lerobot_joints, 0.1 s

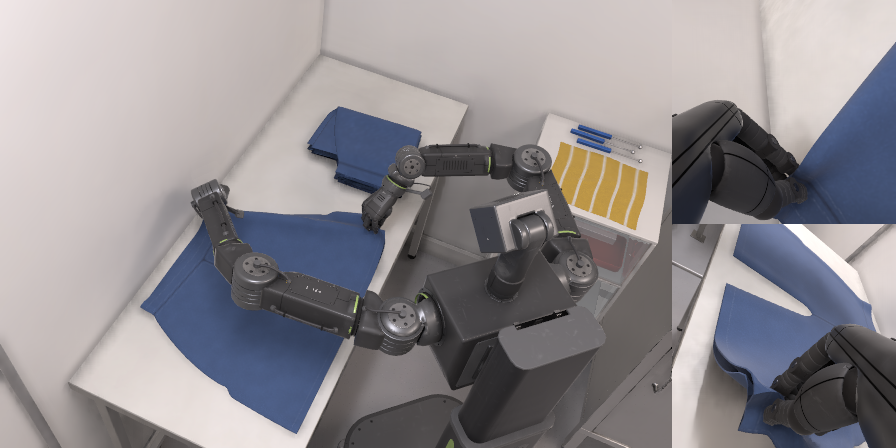R joints 95 17 -95 90 120 -59 -46, 444 81 909, 1 -1 -100, -36 93 -2, 0, tips 11 32 105, 18 45 106, 3 45 106, -12 40 103, -24 40 92. L joints 96 59 -107 60 116 -44 -40, 643 447 874, 10 10 -99, -87 48 -4, 1, tips 13 -29 104, 18 -44 106, 4 -43 106, -11 -39 102, -23 -40 92. Torso joints 618. Base. Camera -521 676 2268, 57 -28 -77, -35 -93 9
{"right_j1.pos": 95.3, "right_j2.pos": 17.2, "right_j3.pos": -94.9, "right_j4.pos": 90.3, "right_j5.pos": 119.8, "right_j6.pos": -59.1, "right_j7.pos": -46.2, "right_grip.pos": 0, "right_thumb_x.pos": 11.3, "right_thumb_y.pos": 32.2, "right_thumb_z.pos": 105.2, "right_index_x.pos": 18.0, "right_index_y.pos": 44.7, "right_index_z.pos": 106.2, "right_middle_x.pos": 2.5, "right_middle_y.pos": 45.1, "right_middle_z.pos": 105.9, "right_ring_x.pos": -11.6, "right_ring_y.pos": 39.5, "right_ring_z.pos": 102.7, "right_little_x.pos": -23.6, "right_little_y.pos": 39.6, "right_little_z.pos": 92.1, "left_j1.pos": 95.8, "left_j2.pos": 58.5, "left_j3.pos": -106.8, "left_j4.pos": 59.8, "left_j5.pos": 116.2, "left_j6.pos": -43.9, "left_j7.pos": -39.8, "left_grip.pos": 1, "left_thumb_x.pos": 13.1, "left_thumb_y.pos": -29.5, "left_thumb_z.pos": 104.5, "left_index_x.pos": 17.9, "left_index_y.pos": -43.6, "left_index_z.pos": 105.9, "left_middle_x.pos": 3.6, "left_middle_y.pos": -43.0, "left_middle_z.pos": 105.6, "left_ring_x.pos": -10.7, "left_ring_y.pos": -38.6, "left_ring_z.pos": 102.0, "left_little_x.pos": -22.9, "left_little_y.pos": -40.1, "left_little_z.pos": 92.0, "t1.pos": 617.8, "forward.pos": 0.0, "left.pos": 0.0, "turn_left.pos": 0.0}

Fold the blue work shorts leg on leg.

{"right_j1.pos": 99.6, "right_j2.pos": 15.6, "right_j3.pos": -92.6, "right_j4.pos": 91.5, "right_j5.pos": 121.5, "right_j6.pos": -60.9, "right_j7.pos": -41.6, "right_grip.pos": 0, "right_thumb_x.pos": 20.5, "right_thumb_y.pos": 78.9, "right_thumb_z.pos": 71.4, "right_index_x.pos": 14.6, "right_index_y.pos": 16.7, "right_index_z.pos": 90.3, "right_middle_x.pos": 4.2, "right_middle_y.pos": 31.0, "right_middle_z.pos": 97.1, "right_ring_x.pos": -9.3, "right_ring_y.pos": 32.8, "right_ring_z.pos": 99.2, "right_little_x.pos": -23.6, "right_little_y.pos": 39.5, "right_little_z.pos": 92.1, "left_j1.pos": 98.4, "left_j2.pos": 61.3, "left_j3.pos": -106.1, "left_j4.pos": 62.3, "left_j5.pos": 115.1, "left_j6.pos": -45.8, "left_j7.pos": -39.2, "left_grip.pos": 0, "left_thumb_x.pos": 19.8, "left_thumb_y.pos": -73.2, "left_thumb_z.pos": 74.0, "left_index_x.pos": 14.8, "left_index_y.pos": -16.5, "left_index_z.pos": 89.8, "left_middle_x.pos": 4.4, "left_middle_y.pos": -28.6, "left_middle_z.pos": 97.2, "left_ring_x.pos": -10.5, "left_ring_y.pos": -38.0, "left_ring_z.pos": 101.8, "left_little_x.pos": -22.8, "left_little_y.pos": -40.1, "left_little_z.pos": 92.0, "t1.pos": 617.4, "forward.pos": 0.0, "left.pos": 0.0, "turn_left.pos": 0.0}
